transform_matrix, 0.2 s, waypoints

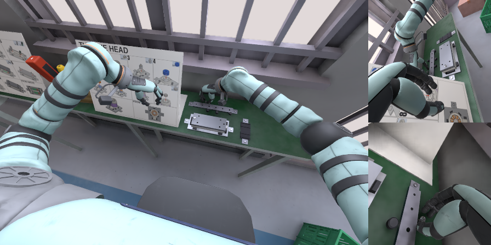R 564 34 801, 0 0 -100, 42 91 0, 16, tips 13 25 104, 20 54 105, 6 54 105. L 402 215 943, 0 -1 -100, -50 86 -1, 23, tips 13 -22 104, 20 -57 105, 6 -57 105. Base. Head 14 52. Camera 144 20 1323, 47 15 -87, 24 -97 -4
right matrix: -0.906 0.424 -0.004 0.564 0.424 0.906 0.002 0.034 0.005 0.000 -1.000 0.801; gripper: 0.016; thumb: 0.013 0.025 0.104; index: 0.020 0.054 0.105; middle: 0.006 0.054 0.105
left matrix: -0.864 -0.503 0.001 0.402 -0.503 0.864 -0.009 0.215 0.003 -0.008 -1.000 0.943; gripper: 0.023; thumb: 0.013 -0.022 0.104; index: 0.020 -0.057 0.105; middle: 0.006 -0.057 0.105
base: 0.000 0.000 0.000
head: 0.245 0.908

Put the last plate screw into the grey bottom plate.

right matrix: -0.906 0.423 -0.003 0.563 0.423 0.906 0.003 0.033 0.004 0.001 -1.000 0.799; thumb: 0.013 0.024 0.104
left matrix: -0.864 -0.503 0.001 0.402 -0.503 0.864 -0.008 0.215 0.003 -0.008 -1.000 0.943
